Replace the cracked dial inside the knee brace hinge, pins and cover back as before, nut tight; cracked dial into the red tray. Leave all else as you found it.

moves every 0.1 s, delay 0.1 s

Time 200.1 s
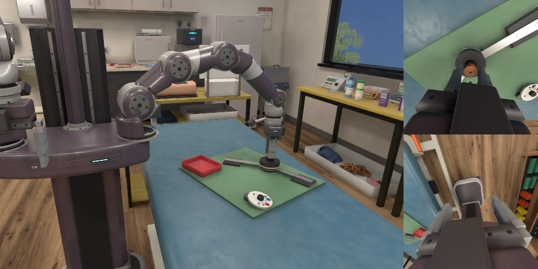C519 R407560378500600499405500470094e368470425 L566611515500600500491500400038e514513493

L499499500500557500500
L499499500501557500500
L500498500501557500500
L500498499501557500500
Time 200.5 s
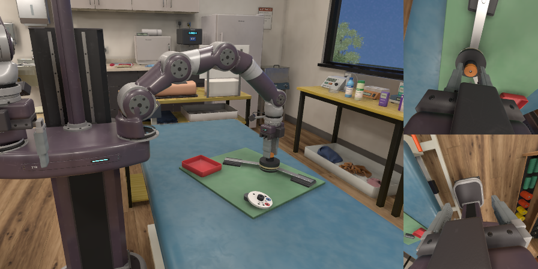C519 R407560378500600499405500470094e368470425 L566611515500600500421500439038e514513493

L499499499501557500500
L499499500500556500500
L499499500500556500500
L499499500501557500500
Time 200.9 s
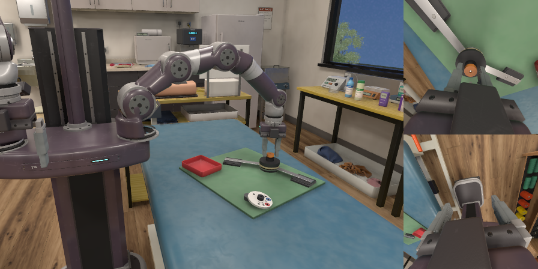C519 R407560378500600499405500470094e368470425 L566611515500600500401500516038e514513493

L499499500501557500500
L499498500500548500500
L499498500500527500500
L499499500500509499500
